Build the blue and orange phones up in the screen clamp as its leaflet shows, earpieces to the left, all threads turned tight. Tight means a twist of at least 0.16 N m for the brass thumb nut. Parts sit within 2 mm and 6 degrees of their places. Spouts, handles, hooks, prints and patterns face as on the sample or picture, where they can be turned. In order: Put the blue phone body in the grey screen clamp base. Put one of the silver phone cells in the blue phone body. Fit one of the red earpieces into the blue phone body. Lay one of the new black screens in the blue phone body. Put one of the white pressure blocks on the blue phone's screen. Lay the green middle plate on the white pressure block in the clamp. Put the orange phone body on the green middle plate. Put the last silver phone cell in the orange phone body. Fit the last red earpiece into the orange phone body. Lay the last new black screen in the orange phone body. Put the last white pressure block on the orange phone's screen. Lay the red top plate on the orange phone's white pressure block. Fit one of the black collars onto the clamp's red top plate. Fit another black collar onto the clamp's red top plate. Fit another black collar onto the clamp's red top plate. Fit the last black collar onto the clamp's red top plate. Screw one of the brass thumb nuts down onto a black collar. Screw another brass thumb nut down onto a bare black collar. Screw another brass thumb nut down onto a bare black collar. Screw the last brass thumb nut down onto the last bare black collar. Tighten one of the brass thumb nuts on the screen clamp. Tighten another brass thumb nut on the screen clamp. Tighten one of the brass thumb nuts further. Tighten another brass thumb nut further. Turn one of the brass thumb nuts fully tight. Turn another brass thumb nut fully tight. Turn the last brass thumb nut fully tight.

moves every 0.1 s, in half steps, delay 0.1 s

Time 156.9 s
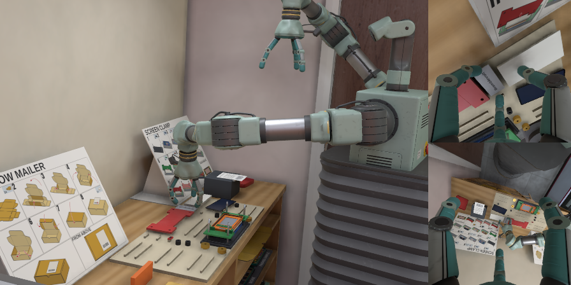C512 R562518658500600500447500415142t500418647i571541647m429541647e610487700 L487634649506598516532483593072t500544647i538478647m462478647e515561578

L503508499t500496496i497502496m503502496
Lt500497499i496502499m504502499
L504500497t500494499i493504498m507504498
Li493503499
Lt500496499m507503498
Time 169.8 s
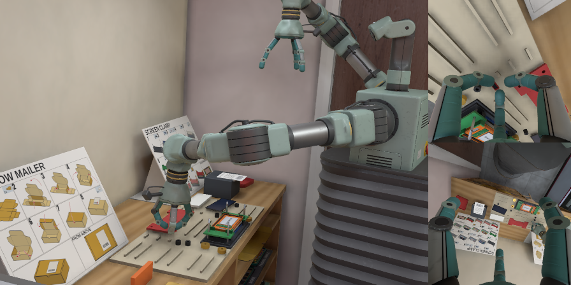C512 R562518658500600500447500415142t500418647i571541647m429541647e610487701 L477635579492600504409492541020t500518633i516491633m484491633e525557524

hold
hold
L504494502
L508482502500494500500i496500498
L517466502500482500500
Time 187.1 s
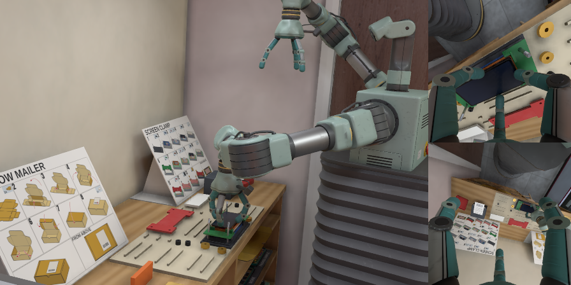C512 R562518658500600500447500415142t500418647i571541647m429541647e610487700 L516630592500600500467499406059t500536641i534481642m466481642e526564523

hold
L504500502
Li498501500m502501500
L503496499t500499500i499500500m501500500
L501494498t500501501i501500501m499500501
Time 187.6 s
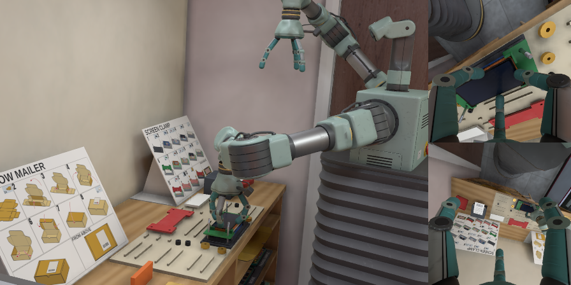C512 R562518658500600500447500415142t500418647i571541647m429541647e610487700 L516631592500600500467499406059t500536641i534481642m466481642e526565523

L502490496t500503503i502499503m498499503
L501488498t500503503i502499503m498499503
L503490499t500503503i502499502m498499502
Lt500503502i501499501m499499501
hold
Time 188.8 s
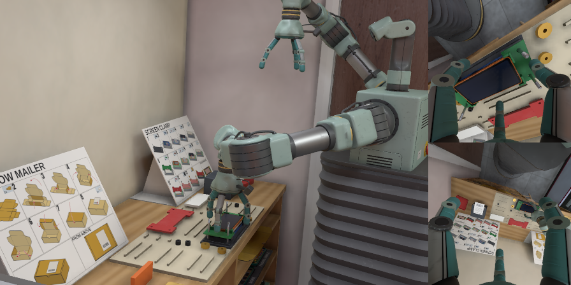C512 R562518658500600500447500415142t500418647i571541647m429541647e610487700 L516629592500600500467499406115t500566649i557467649m443467650e526564523

hold
hold
Lt500499500
L504488502t500499500
L504472502
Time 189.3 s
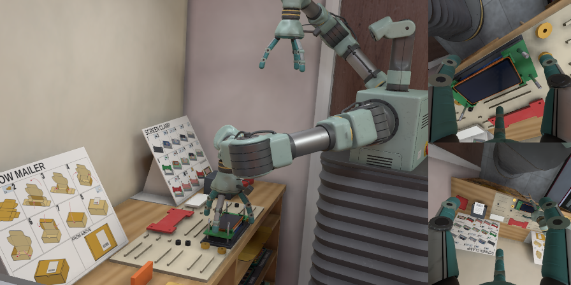C512 R562518658500600500447500415142t500418647i571541647m429541647e610487700 L516629592500600500467499406142t500582646i570460647m430459647e526564523

L498446517500510500500t500494500i496502500m504502500
L494424539500524500500
L486422573500544500500t500488500i490506500m510506500
L480444602500560500500t500490500i490506500m509505500
L475474622500572500500t500491500i490505500m509505500e454474623
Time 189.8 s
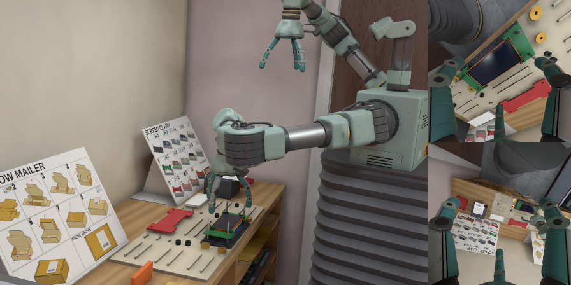C512 R562517657500600500447500415142t500418647i571541647m429541647e610487700 L514618598499600500455500411133t500574647i565463647m435463647e523559528

L471498629500578500500t500494500i491505500m509505500e462484631
L470508631499580502500t500495500i490505500m509505500
L471514629499580502500t500495500i491506500m509505500
L474514628499580502500t500494500i492505500m509505500
L474516628502580501500t500492500i496502500m503502500
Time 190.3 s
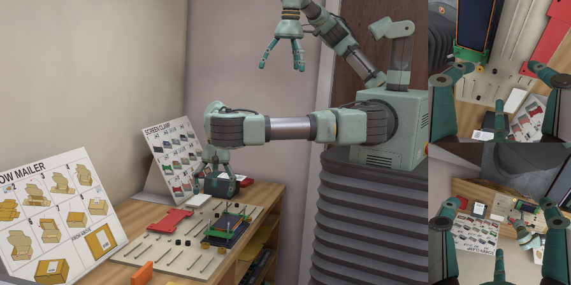C512 R561518658500600500447500415142t500418647i571541647m429541647e610487700 L506617630500600499409499458100t500561647i548472647m451472647e514555557

L474516628502580501500t500492500i497501500m503502500
L472520627502578501500t500499500i495503499m505503499
L474524619502572501500t500490500i480512497m520512497
L478534603499564502500t500498500i501500500m501500500
L486542573499546502500t500497499i501500500m501500500
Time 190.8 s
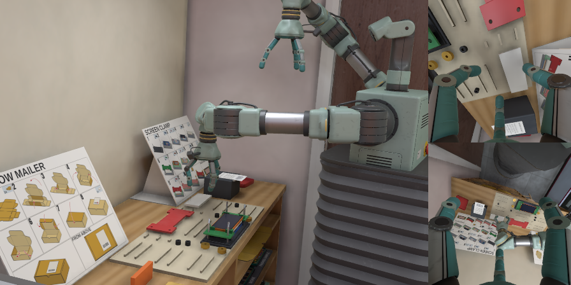C512 R562518658500600500447500415142t500418647i571541647m429541647e610487700 L500622658500600500402500517072t500551647i535480646m464480646e516555587

L494550539501526503500t500502500i510494501m490494501
L498546513502510501500m494497500
L501534498
L502516496
hold
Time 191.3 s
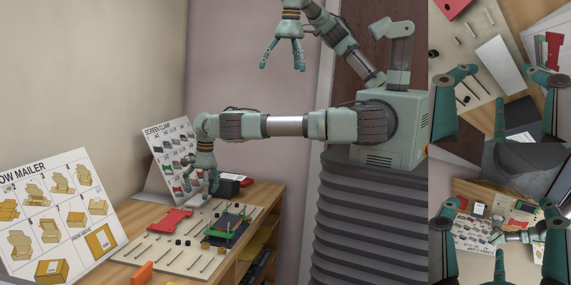C512 R562518658500600500447500415142t500418647i571541647m429541647e610487700 L498632666500600500406500534086t500552647i544475647m456475647e521560600

hold
hold
hold
hold
hold
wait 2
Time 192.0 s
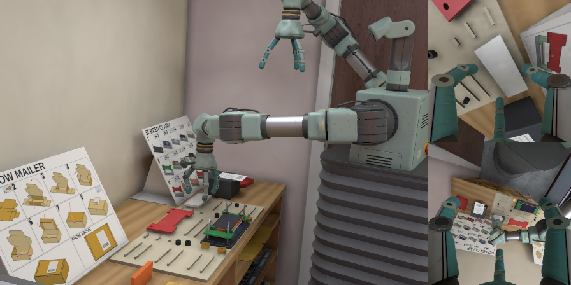C512 R562518658500600500447500415142t500418647i571541647m429541647e610487700 L498633666500600500406500533086t500552647i544474647m456474647e521561600

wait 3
L502506496
L502516496
L502524496
L503522499
L503516499
L503510499t500496500i496502500m504502500
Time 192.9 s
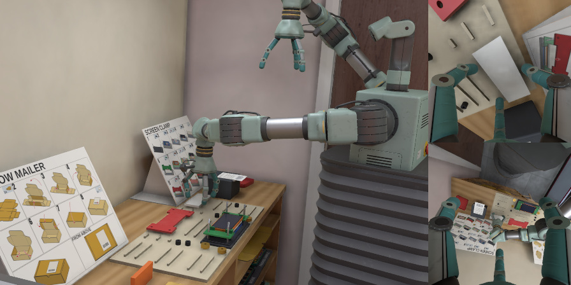C512 R562518658500600500447500415142t500418647i571541647m429541647e610487700 L498637665500600500406500533086t500552647i544474647m456474647e521563600

L502504501t500488500i490506500m510506500
Li490506500m510506500
L502496501t500496500i498501500m502501500
Lt500498499i498502499m502502499
Li498503499m502503499
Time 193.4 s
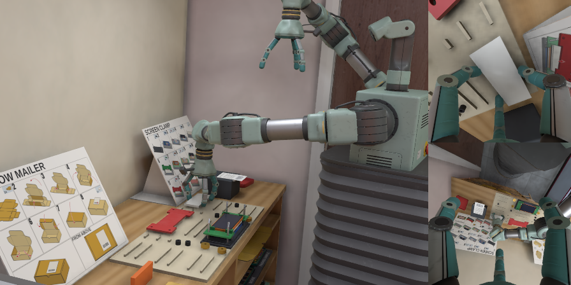C512 R562518658500600500447500415142t500418647i571541647m429541647e610487700 L497639666500600500406500533072t500545647i537477647m463477647e521564601

Lt500494499i495505499m505505499
Li496504499
hold
L503492499i498504500m502504500
L504486497
L504470491
L509454482
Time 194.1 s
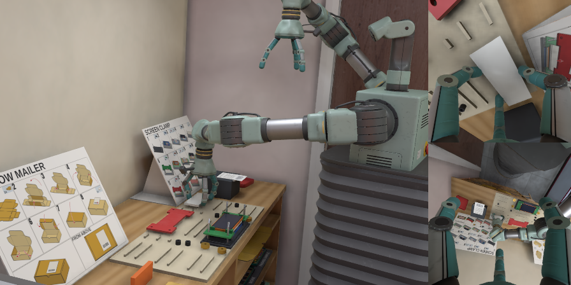C512 R562518658500600500447500415142t500418647i571541647m429541647e610487700 L497638666500600500406500533070t500545647i536478647m464478646e521564601

L516440454
L528438427
L535448403
L538460394
L539470390
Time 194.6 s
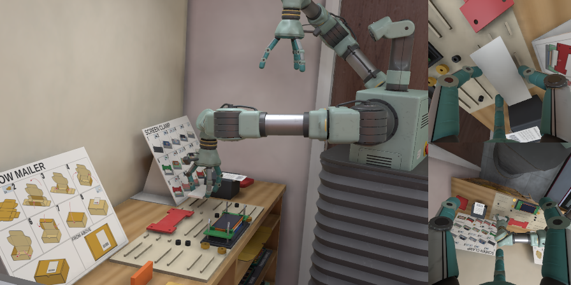C512 R562518658500600500447500415142t500418647i571541647m429541647e610487700 L500627657499600500406499533070t500545647i536478647m464478647e516556586

L540476388
L542480389
L540480388
L539480390
L539480390
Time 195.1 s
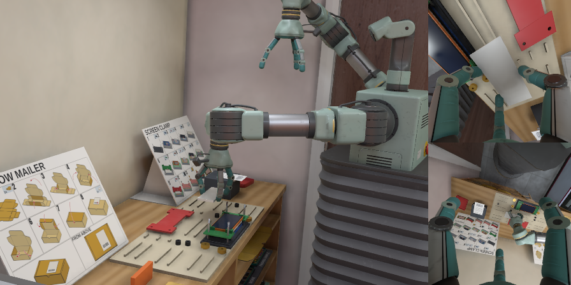C512 R562518658500600500447500415142t500418647i571541647m429541647e610487700 L510621629499600500406499533070t500545647i536478647m464478647e514553559

L541482391
L540488393
L538500403
L531514420
L521534450
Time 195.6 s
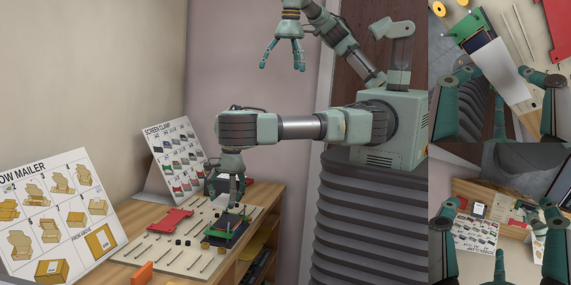C512 R562518658500600500447500415142t500418647i571541647m429541647e610487700 L518618606499600500406499533070t500545647i536478647m464479647e520551534

L512548477
L504542496
L502524501
L502508501
hold
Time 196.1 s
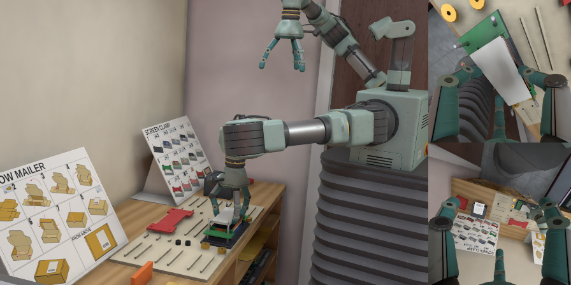C512 R561518658500600500447500415142t500418647i571541647m429541647e610487700 L521627597500600500406500533070t500545647i536478647m464479647e522555529

hold
hold
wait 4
L504496502
L503496504
hold
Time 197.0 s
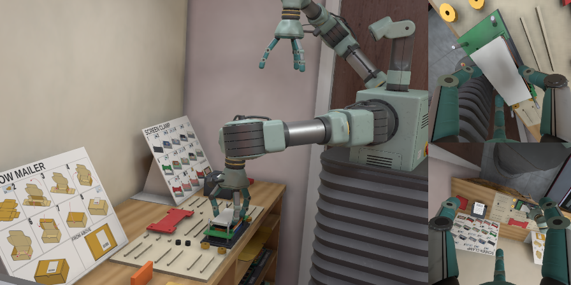C512 R562518658500600500447500415142t500418647i571541647m429541647e610487700 L521628597500600500406500533070t500545647i536478647m464479647e522555528

hold
hold
L504498500500498500500
L505502498
hold
L505504498
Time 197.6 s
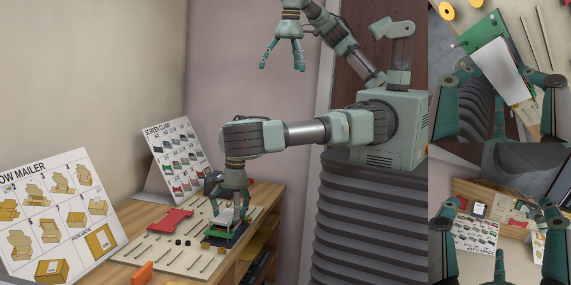C512 R562518658500600500447500415142t500418647i571541647m429541647e610487700 L521628598500600500406500533070t500545647i536478647m464479647e522556529

L504502500
L503502499
L502502501
Lt500496500i499503500m501503500
Lt500499500i500501500m500501500
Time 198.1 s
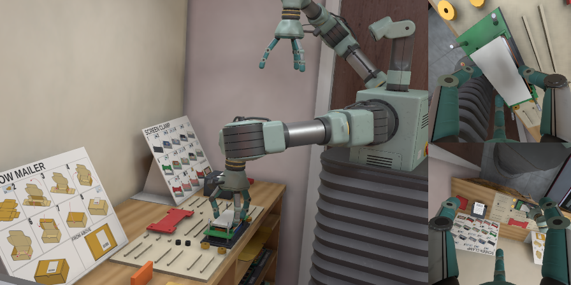C512 R562518658500600500447500415142t500418647i571541647m429541647e610487700 L521629597500600500405500533070t500545647i536478647m464479647e522556529

Lt500501500i501500500m499500500
L502494501t500502500i502499500m498499500
Lt500503500i503498500m497498500
Lt500504500i504498500m496498500
L504496500i506497500m494497500
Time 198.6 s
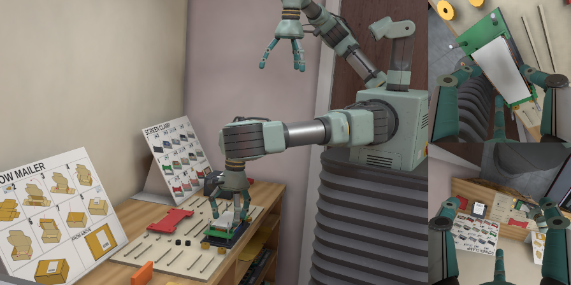C512 R562518658500600500447500415142t500418647i571541647m429541647e610487700 L521629597500600500405500533075t500548647i538477647m462477647e522556529

L504496500t500501500
hold
hold
L494484504t500501500i502500500m498499500
L482474509i501500500
L451472522m499500500
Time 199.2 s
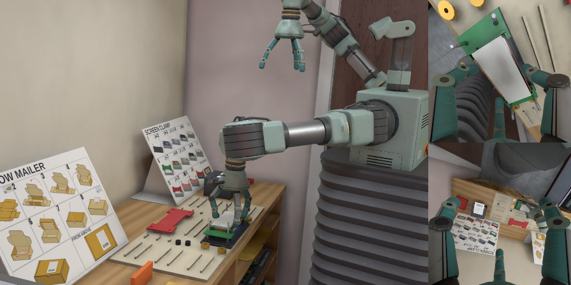C512 R562518658500600500447500415142t500418647i571541647m429541647e610487700 L521629597500600500405500533084t500550647i543475647m457475647e522556529

L421480532500498500500
L396490542
L388500545
L385508547
L387512547
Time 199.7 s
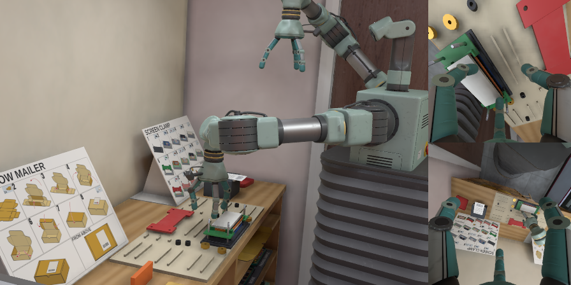C512 R562518658500600500447500415142t500418647i571541647m429541647e610487700 L502625605500600500405500532086t500551647i544475647m456474647e519554537

L396516542501498503500
L411520536
L439526523
L467530513
L489524504
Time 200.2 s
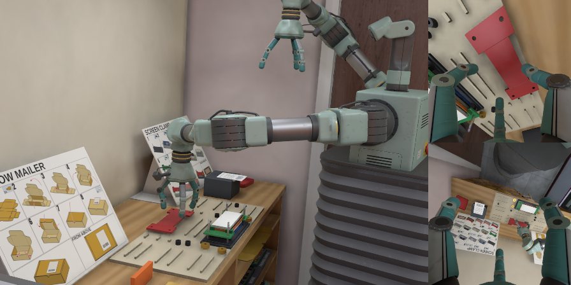C512 R562518658500600500447500415142t500418647i571541647m429541647e610487700 L480630613500600500405500531086t500551647i544475647m456474647e515557553

L500514500
hold
hold
hold
hold
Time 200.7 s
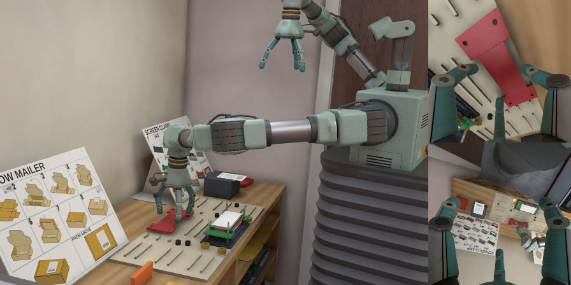C512 R562517658500600500447500415142t500418647i571541647m429541647e610487700 L478634614500600500405500531086t500551647i544475647m456474647e515559555

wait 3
L504506502
L504516502
L504524502498500499500
L504522500
L504518500
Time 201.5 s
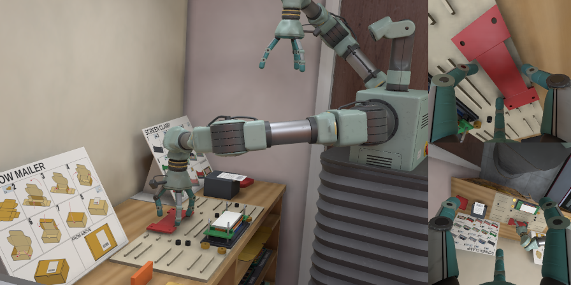C512 R562518658500600500447500415142t500418647i571541647m429541647e610487700 L478637614500600500405500531086t500551647i544475647m456474647e515560556

L503510499t500496500i496502500m504502500
Lt500488500i490506500m510506500
L500498500i490506500m510506500
Lt500494500i495503500m510506500
L500498500500500500500t500498499m502502500
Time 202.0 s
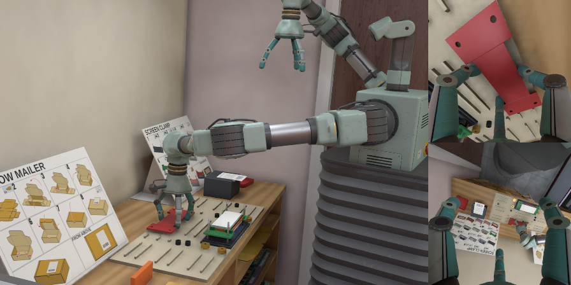C512 R562517658500600500447500415142t500418647i571541647m429541647e610487700 L478639614500600500405500531073t500544647i537477647m461477647e515562556

Lt500494498i495505498m504504499
hold
Lt500492499i495506499m505505499
Lt500493499i497505499
L504494502
L504488500
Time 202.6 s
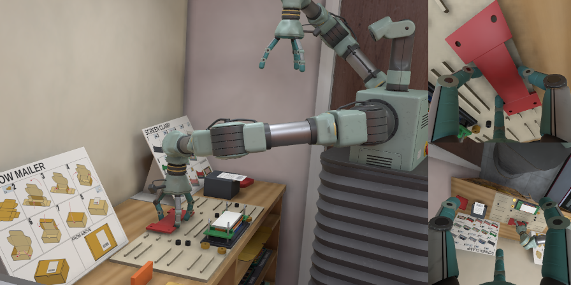C512 R562518658500600500447500415142t500418647i571541647m429541647e610487700 L478639614501600500405501531070t500544647i535478646m462477646e515562557

L507474499
L513458497i498506499m503506499
L534440490
L559430480
L580434470i498505500m501505500
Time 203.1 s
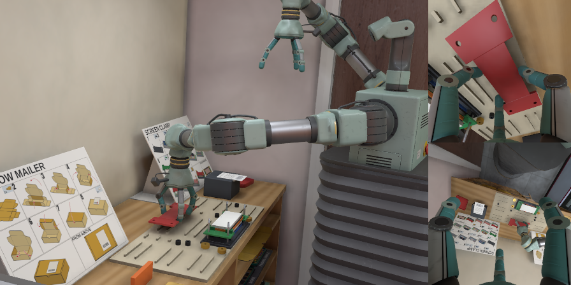C512 R561518658501600500447500415142t500418647i571541647m429541647e610487700 L481632613500600500405500531069t500545647i535479646m464478646e515559554

L591444465500502500500
L598458464
L599464462500502500500
L601470463
L601472463
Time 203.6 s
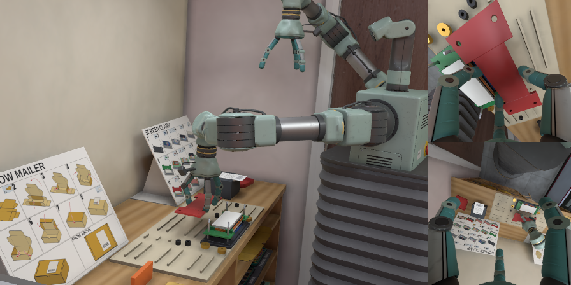C512 R562517658500600500447500415142t500418647i571541647m429541647e610487700 L502622605499600500405499532069t500545647i535479647m463478647e518553538

L596476465500502500500
L587484470
L561496477
L538508487
L515512496
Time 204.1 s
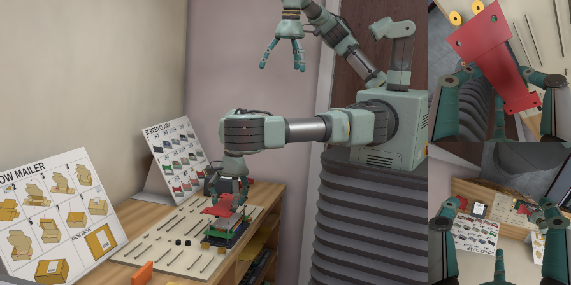C512 R562517658500600500447500415142t500418647i571541647m429541647e610487700 L520619598499600500406499533069t500545647i535479647m463478647e522552528

L506510501
L502504501
hold
hold
hold
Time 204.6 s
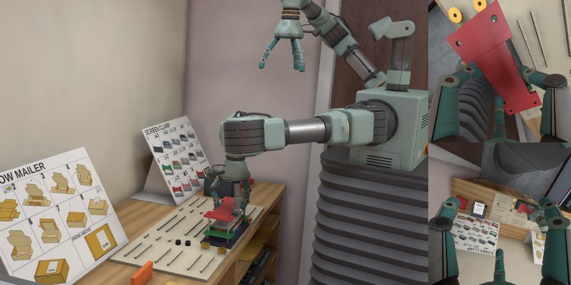C512 R561518658500600500447500415142t500418647i571541647m429541647e610487700 L521621598500600500406500533069t500545647i535479647m463478647e522553528

hold
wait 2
L504498502
L504500502500498500500
L504504502
L504504502
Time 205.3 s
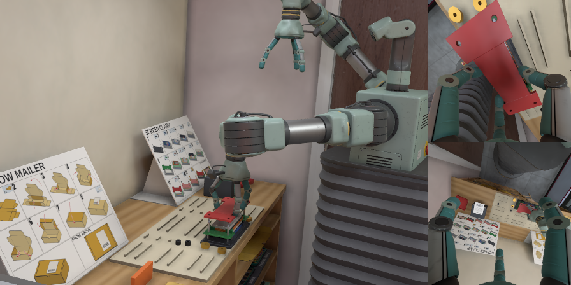C512 R562518658500600500447500415142t500418647i571541647m429541647e610487700 L521622598500600500405500532069t500545647i535479647m463478647e522553528

L504506500
L504506500
L504506500
L502504501
L502502501500500500500
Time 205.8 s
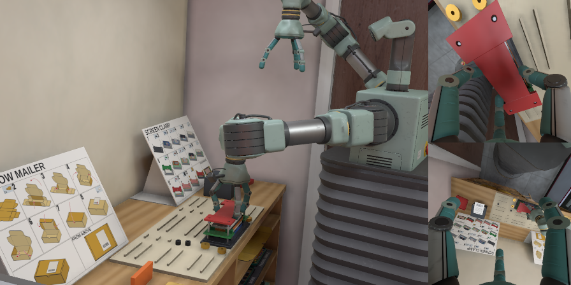C512 R562518658500600500447500415142t500418647i571541647m429541647e610487700 L521624598500600500405500532069t500545647i535479647m463478647e522555528

hold
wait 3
L504500500
L504504502
L502510501
L502512501e498504504
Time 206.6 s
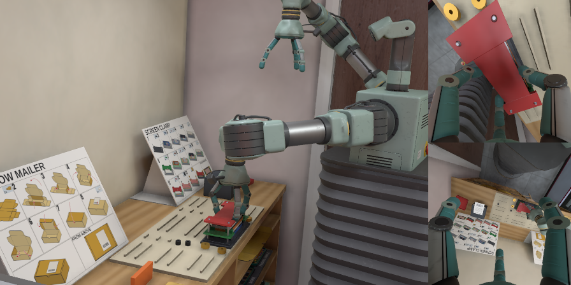C512 R562518658500600500447500415142t500418647i571541647m429541647e610487700 L521625598500600500405500532069t500545647i535479647m463478647e522555528

L503512499e498500504
L504508500
hold
L502502501t500495499i499504499m501504499
L502498501500500500500t500498500i500501500m500501500
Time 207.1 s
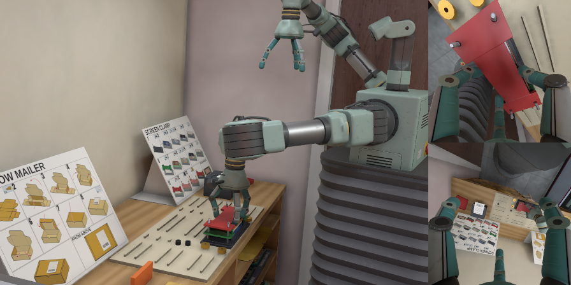C512 R562518658500600500447500415142t500418647i571541647m429541647e610487700 L521628598500600500405500532069t500545647i535479647m463478647e522556529

Lt500501500i501500500m499500500
Lt500502500i502499500m498499500
Lt500503500i503498500m496498500
Lt500504500i504498500m495498500
Lt500504500i507497500m494497500
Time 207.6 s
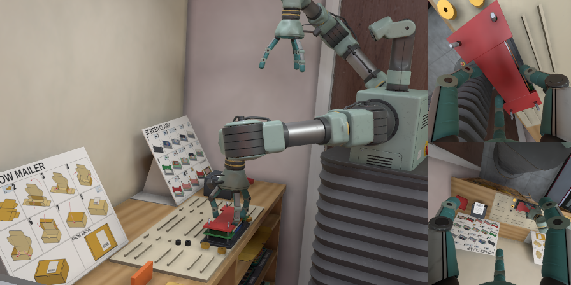C512 R562518658500600500447500415142t500418647i571541647m429541647e610487700 L521629598500600500405500532075t500548647i537477647m461477647e522556529

Lt500502500m496498500
L502494501m498499500
L504482502
L501466507500504500500t500496500i496503500m503502500
L497448528500518500500t500495500m504503500
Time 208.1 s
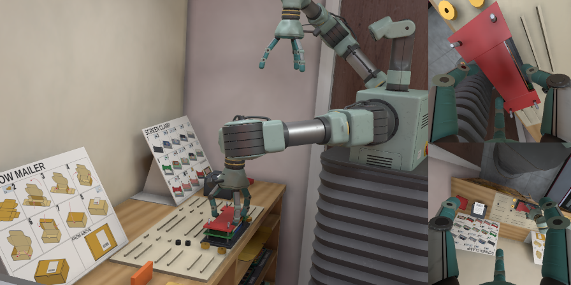C512 R562518658500600500447500415142t500418647i571541647m429541647e610487700 L521628598500600500405500532084t500551647i543475647m457475647e522556529

L488442555500536500500t500492500i493504500m507505500
L481460587499554502500t500488500i490506500m510506500
L475486608499568502500t500488500i490506500m510506500
L472512618500574500500t500487500i489506500m511506500
L471526615500574500500t500487500i489506500m511506500
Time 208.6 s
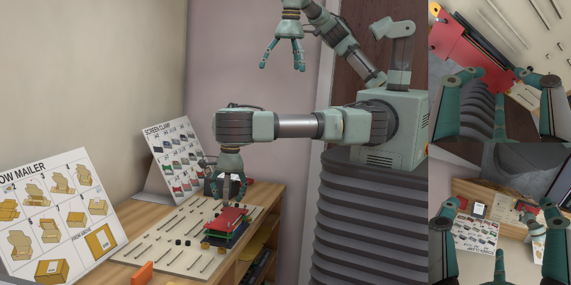C512 R562518658500600500447500415142t500418647i571541647m429541647e610487700 L516620614500600499423500564056t500536647i531482647m468482647e517550542

L476538602500566500500t500487500i489506500m511506500
L482544580501554503500i490506500m511506500
L489548548501534503500t500494500i495503500m505503500
L496548521t500499499
L500536504t500493498i493504497m507504497
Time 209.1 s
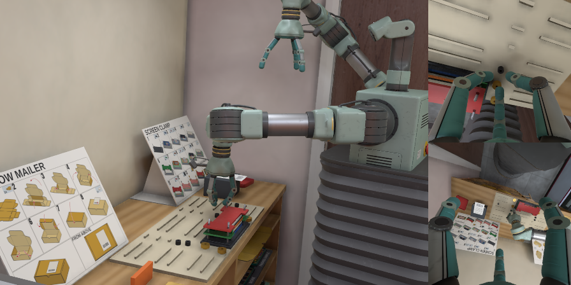C512 R562518658500600500447500415142t500418647i571541647m429541647e610487700 L511630633500600499456501590026t500520647i518489647m482489647e514553564

L502520501502500501500t500499499i499501499m501501499
Lt500495498i494504497m506504497
Lt500502501i501499501m499499501
hold
hold
hold
